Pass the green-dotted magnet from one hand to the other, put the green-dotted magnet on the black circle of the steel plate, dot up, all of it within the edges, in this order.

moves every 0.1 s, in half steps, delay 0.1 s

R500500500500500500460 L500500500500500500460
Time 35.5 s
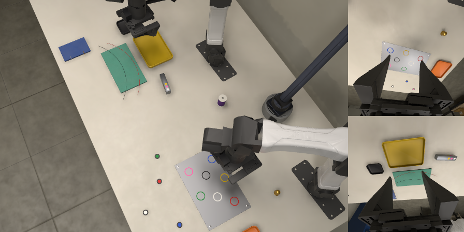C567 R484736439499600501551502414075 L556736320502600500551499414075

R501502484500502500460 L498502502501496504460
R502506460500506502468 L494504501506490513460
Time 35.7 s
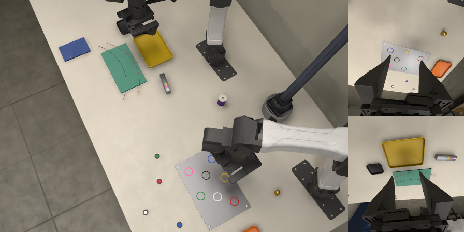C567 R484737438499600501551502414042 L555736320501600500552500415050

R503510430499510504500 L489508502509486522467
R505512408499514504500 L485510504512482528500
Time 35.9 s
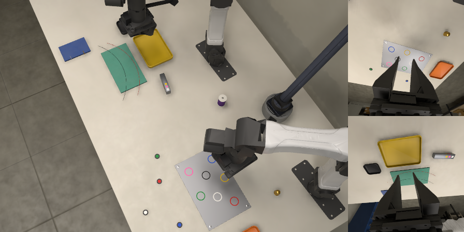C567 R484738431498600501548502412032 L554737320494600503556506417017

R505514393499516504500 L481510505513480531500
R508514390499516504500 L481510505513478531500
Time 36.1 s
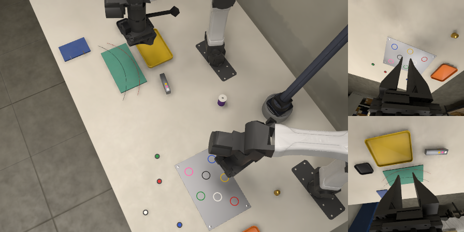C567 R484739421497600501544502410032 L553738321483598507560516422017

R508518390499514504500 L481510505513478532500
R505520391502514502500 L483512503513478531500
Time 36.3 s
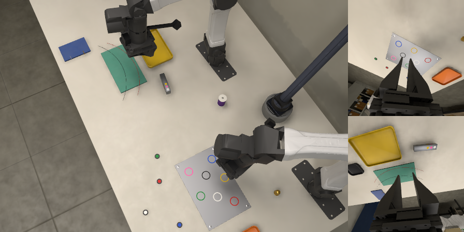C567 R485740410495600500539502408032 L551739321472595509564526427017

R505522391502516502500 L483512503513478531500
R505522393499516504500 L483510503513480531500
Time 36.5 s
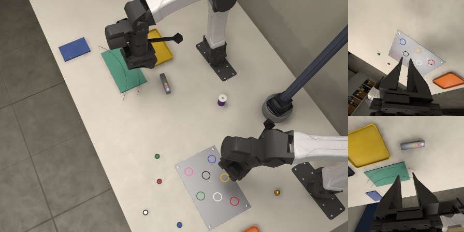C567 R485743399494600501534503406032 L549741321461591511566536434017

R503522393499516504500 L483510505513480531500
R501522391499516504500 L481510503513478531500
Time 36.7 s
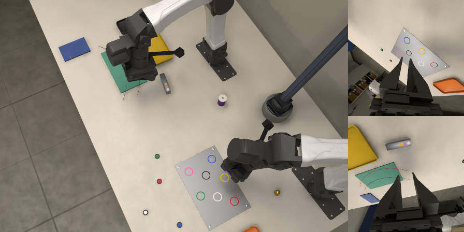C567 R486745388493600501529503404032 L547742322451586512566546440017

R501524391499514504500 L482510501513478531500
R503528391499514506500 L482510501511478532500
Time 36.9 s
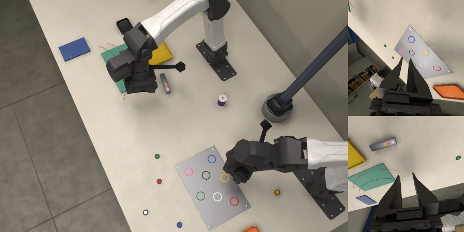C567 R486747377492600501524503403032 L545743322441580512565555447017

R503530391501516506500 L484510501511478532500
R503532393501516504500 L483510503513478531500
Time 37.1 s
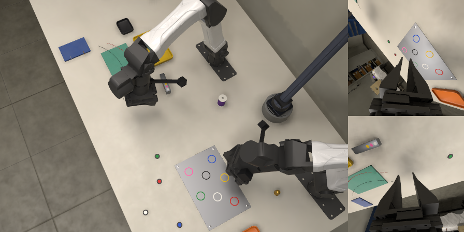C567 R486750367490599502519504402032 L543744322432572509562564454017

R501536393499514504500 L483510503513478531500
R502540397499514504500 L483510503513480532500
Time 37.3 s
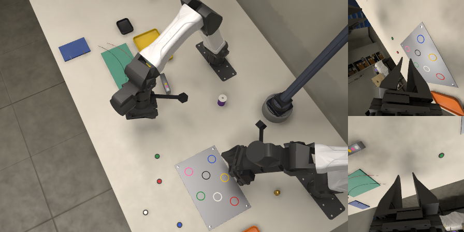C567 R486753356489599502514504401032 L542745323424565507558572462017

R504546397499514504500 L483510503513480532500
R506552400499516504500 L484510501511480530500
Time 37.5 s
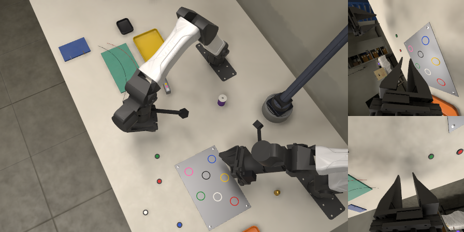C567 R486757346488599502509503400032 L540746323417555504552580470017

R506552414499514504500 L486506502512480528500
R503550432499512504500 L489506502510482526500
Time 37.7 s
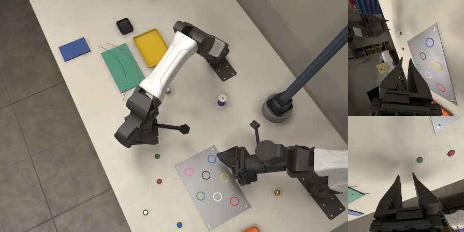C567 R487762337487599503503503400032 L538746323412547500545586476017

R501540454500508502500 L494506501507488517500
R501528472500506502500
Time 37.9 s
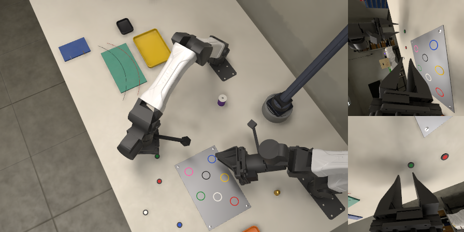C567 R487766332486599503500503400032 L538747323409541497541589480017

R501516484500504502500
hold
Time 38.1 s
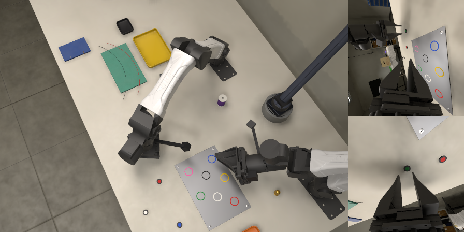C567 R488767331486599503499503400032 L537747323408540496540590481017

hold
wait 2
R501512496502500502500
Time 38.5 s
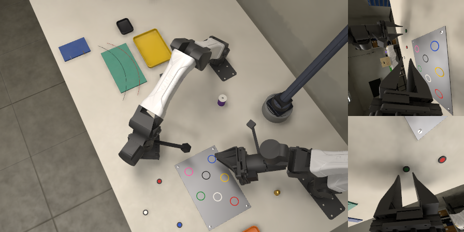C567 R488768331486599503498503400032 L537747323408540496540590481017

R503520494
R505524497504502503500
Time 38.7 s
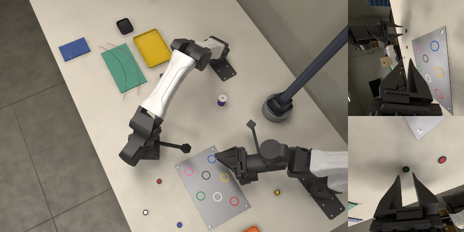C567 R488769330485599504499503400032 L537747323408540496540590481017

R504524499504502503500
R502520500
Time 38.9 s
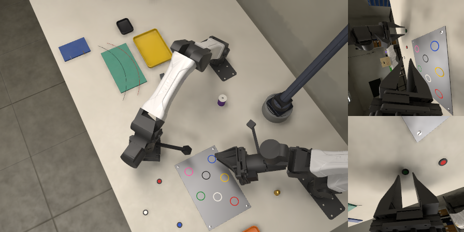C567 R488771330484599505498504400032 L537747323408540496540590481017

R500516502502500502500
R502514500
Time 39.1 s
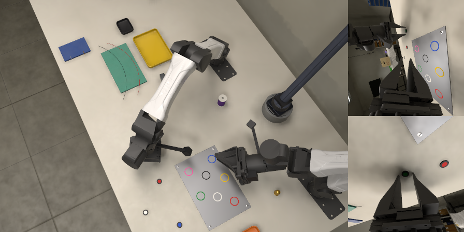C567 R488772330483598504498504400032 L537747323408540496540590481017

R502514502
hold
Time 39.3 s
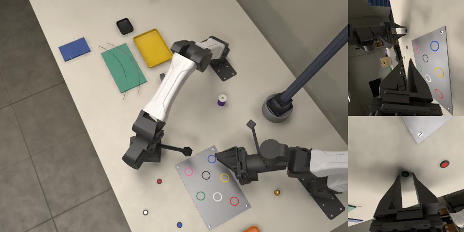C567 R488772330483598504498504400032 L537747323408540496540590481017

hold
R502516500504500499482
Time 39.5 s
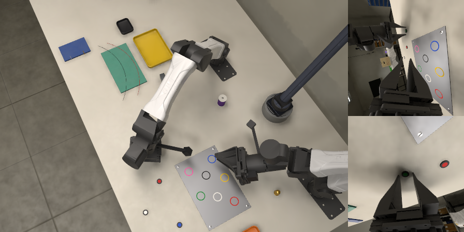C567 R488772330483598504498504400032 L537747323408540496540590481017

hold
hold
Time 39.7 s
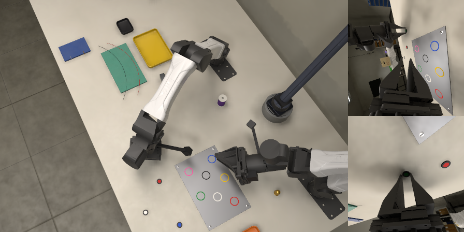C567 R488772330483598506498505400017 L537747323408540496540590481017

R500514498500500500494
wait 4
R511494498499506492500 L496502501504498501500
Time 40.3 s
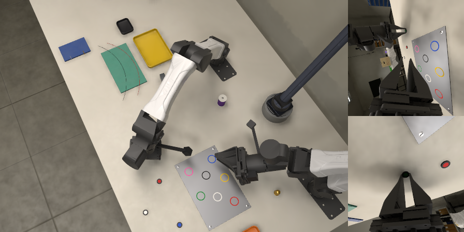C567 R488772330483598505498505400017 L537747323408540496540590481017

R523472496496512485500 L492500501506498501500
R546454491493518479500 L489500502508498501500
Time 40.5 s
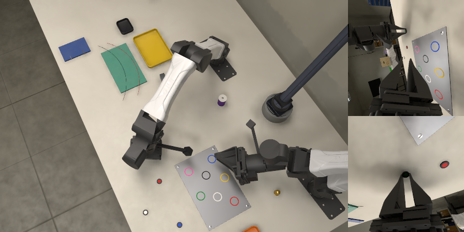C567 R490769330488599505494504400017 L537747323408540496540590483017

R565446488492520476500 L486498502508498501500
R577442486490522474500 L482498499510496502500
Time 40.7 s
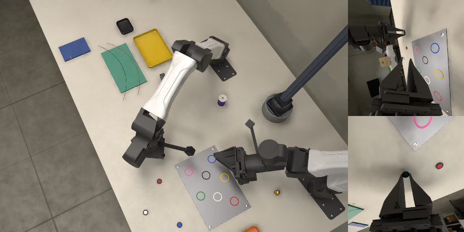C567 R496765330497600504488504401017 L536748323408540497540591486017

R586444482490522474500 L482496499510496502500
R594452483490522474500 L482496499510496502500
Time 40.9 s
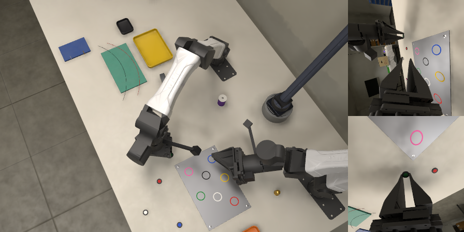C567 R505760328506600500480502402017 L534748323408540497540591489017

R596460485492522474500 L480494499510496502500
R583470487494520477500 L482496499510496502500
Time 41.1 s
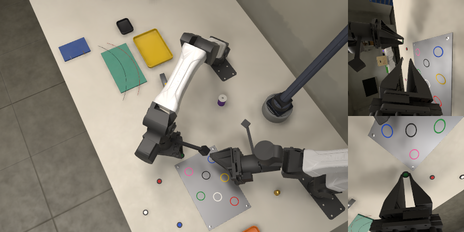C567 R514756326515599496473501404017 L532747323408540497540591493017

R565478488493516481500 L488496500508498501500
R544486493494512485500 L492498501
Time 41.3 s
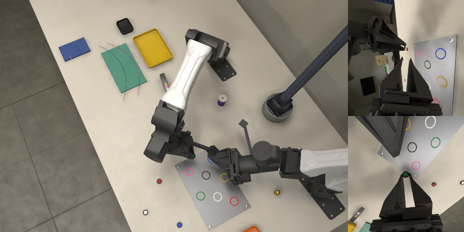C567 R521754325522597493468501405017 L531747323408540497540592495017

R527490496498508489500 L494496501504498501500
hold
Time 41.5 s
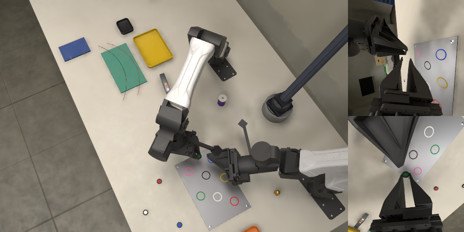C567 R524754324525596492465501406017 L531747323408540497540592496017

hold
R504496501498500500500
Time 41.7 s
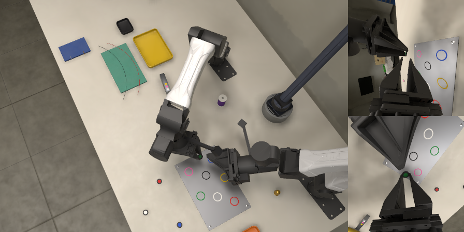C567 R524753324526596492464502407017 L531747323408540497540592497017

hold
R502496500
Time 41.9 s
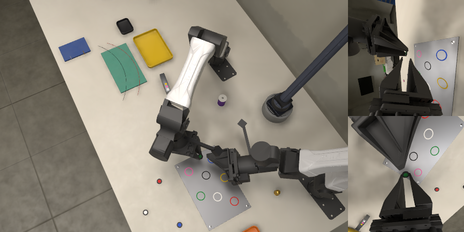C567 R524754325526596492464501407017 L531747323408540497540592497017

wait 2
L488502500
L478506498500498502500
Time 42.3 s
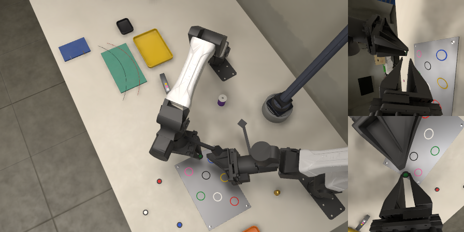C567 R524754325526596492464501407017 L530747323408540497540592497017

L474508500
L478506498500498502500
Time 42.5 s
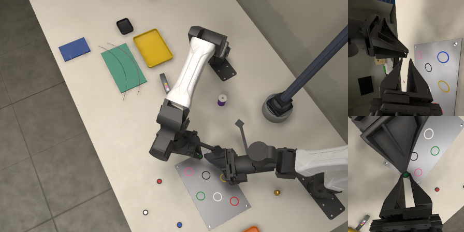C567 R524754324526596492464501407017 L528749323408539496540592497017

L482504499
L486502500500498500500
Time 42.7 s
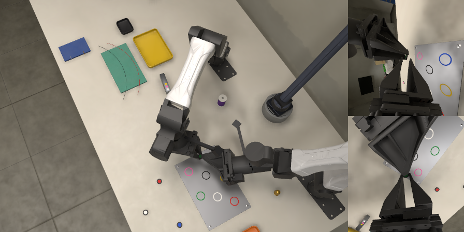C567 R524754325526596492464501407017 L526749323408539496539592497017

hold
hold
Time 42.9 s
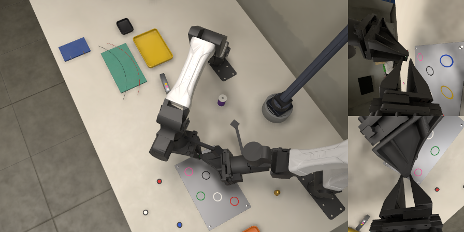C567 R524754325525596492464501407017 L525750323408540496540592497017

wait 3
L496498497500498502483
hold
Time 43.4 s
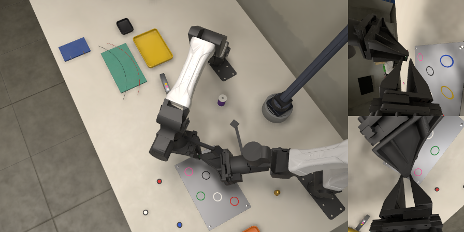C567 R524754324525596492464501407017 L525749323408539496539592497011

L497498495
hold
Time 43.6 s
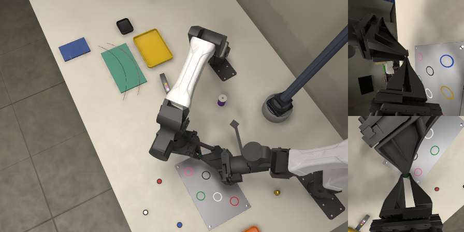C567 R524754324525596492464501407017 L525750323408539495540592497002

hold
hold
R504494499498500498515
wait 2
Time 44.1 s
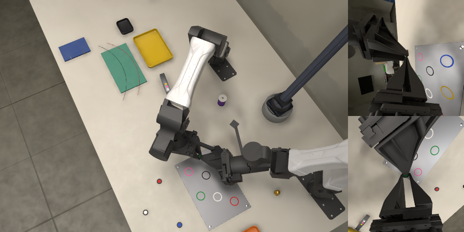C567 R524754324526596491464501407032 L525750323408539495540592497002

hold
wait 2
R481488505498508500500 L508518487503498494500
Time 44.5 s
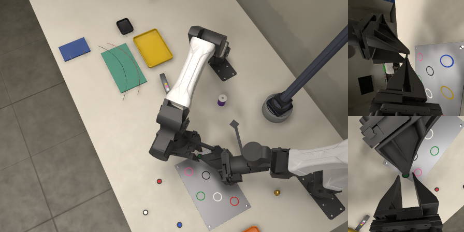C567 R524754324526596491464501407032 L525750323408539495540592497002

R455480513498516500500 L518542475506496489500
R430474529500522500500 L527566458507494483500
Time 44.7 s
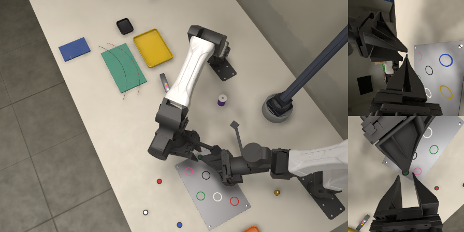C567 R520752325525596490460501409032 L527753321410542495543591499002

R416474543500526500500 L528574450507494481500
R408474554498528500500 L521556457507494485500
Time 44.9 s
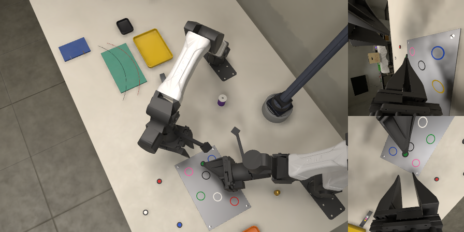C567 R512750329524596488452501412032 L530760316413549494549587502002

R409476560498528500500 L512532474506496491500
R413480563500526500500
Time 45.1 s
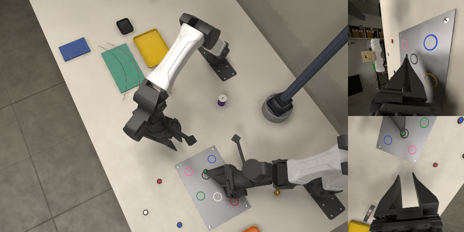C567 R502748335522596485443501418032 L531764313415552494552586504002

R419484564500526500500
R432488556500524498500 L502504498
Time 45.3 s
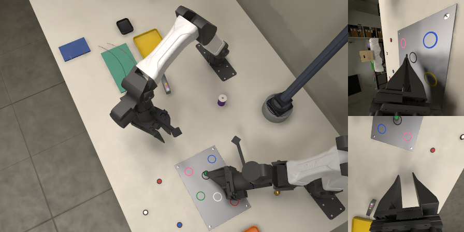C567 R494747341521596483436501423032 L531764313415552494552585505002

R451490543500518498500
R472490524498510500500
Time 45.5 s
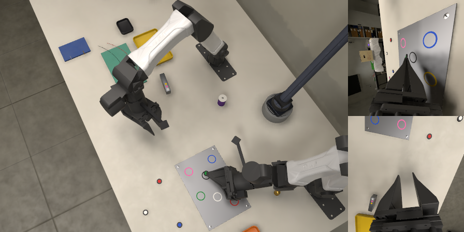C567 R488747346521596483431502428032 L531765312415552494552585505002

hold
hold
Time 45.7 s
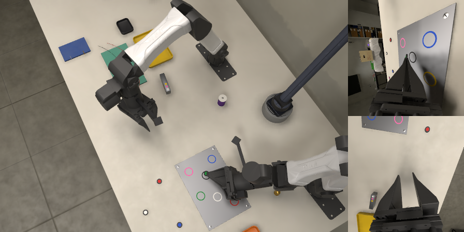C567 R487746347520596481429501429032 L531765312415552494552585505002

hold
R502496500 L500512498
L501522496
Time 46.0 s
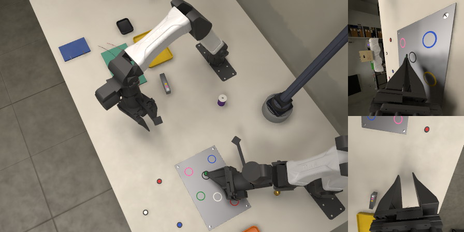C567 R486746347520596482429501429032 L531765312415552494552585505002

L503522496500502498500
L502512498
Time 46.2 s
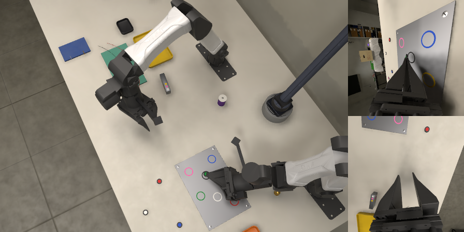C567 R487746347520596482429501429032 L531767312415553494552585505002

L500504500
hold
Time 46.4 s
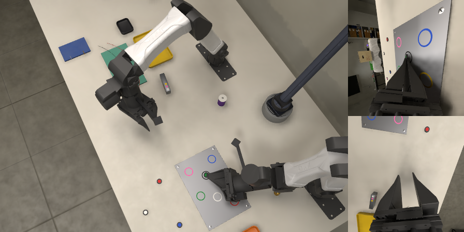C567 R487746347520596482429501429032 L531768312415553495552585505002

hold
L502504500
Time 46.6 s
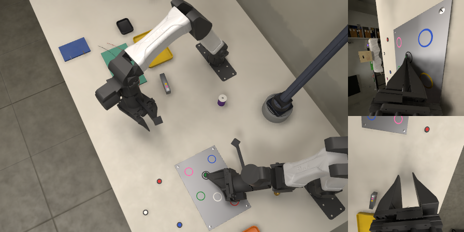C567 R487746347520596482429501429032 L531768312415552495552585505002

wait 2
L502504498500500500510
L502504500500500500507
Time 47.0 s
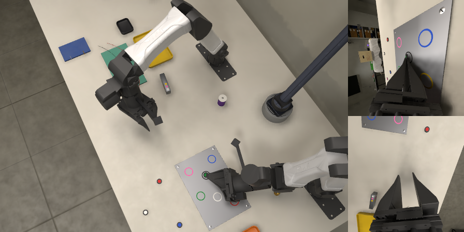C567 R487746347520596482429501429032 L531768312415552495552585505008

hold
hold
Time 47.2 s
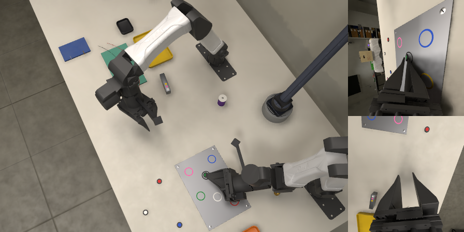C567 R487746347520596482429501429032 L531768312415552495551586505008

L504506499
L508506499
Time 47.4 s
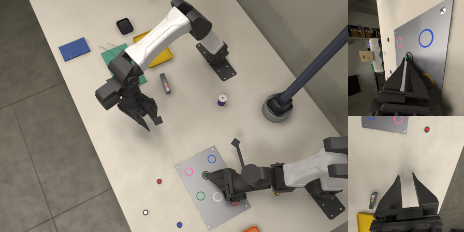C567 R487746347520596482429501429032 L531768312415552495552586505008

L512504498
L512502500
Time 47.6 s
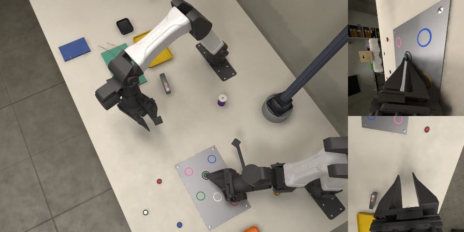C567 R487746347520596482429501429032 L532768312415552495552585505008

L516502501
L516502499
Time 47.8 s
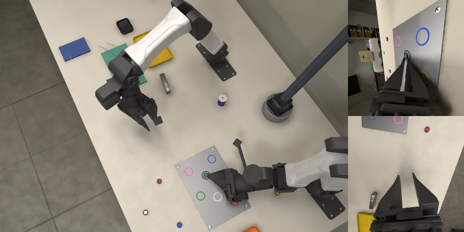C567 R487746347520596482429501429032 L533768312415552495552585505008

L528480501
L542444503
